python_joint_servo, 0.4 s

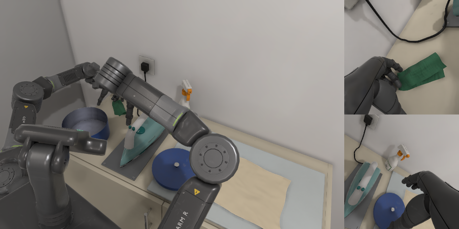R joints 142 5 -83 88 -86 97 -96, 430 82 297, 0 0 -100, 100 0 0, 96, tips 15 -12 123, 21 106 124, 4 106 125, -13 107 122, -28 104 102. L joints -64 127 53 50 140 -52 -45, 640 471 4, -5 -4 -100, -90 44 3, 86, tips 8 23 118, 21 -97 125, 4 -60 125, -12 -55 122, -21 -40 53. Torso joints 173. Camera -12 -327 836, 62 41 -68, 58 -81 4
right.servo_j([2.473, 0.086, -1.453, 1.537, -1.496, 1.698, -1.680])
right.gripper.move(0.096)
right.move_thumb(0.015, -0.012, 0.123)
right.move_index(0.021, 0.106, 0.124)
right.move_middle(0.004, 0.106, 0.125)
right.move_ring(-0.013, 0.107, 0.122)
right.move_little(-0.028, 0.104, 0.102)
left.servo_j([-1.121, 2.224, 0.932, 0.867, 2.450, -0.912, -0.785])
left.gripper.move(0.086)
left.move_thumb(0.008, 0.023, 0.118)
left.move_index(0.021, -0.097, 0.125)
left.move_middle(0.004, -0.060, 0.125)
left.move_ring(-0.012, -0.055, 0.122)
left.move_little(-0.021, -0.040, 0.053)
torso.move(0.173)

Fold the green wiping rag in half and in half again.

right.servo_j([2.473, 0.087, -1.453, 1.539, -1.496, 1.698, -1.679])
left.servo_j([-1.025, 2.202, 0.904, 0.934, 2.390, -0.907, -0.731])
left.gripper.move(0.087)
left.move_thumb(0.008, 0.022, 0.118)
left.move_index(0.021, -0.096, 0.125)
left.move_middle(0.004, -0.061, 0.125)
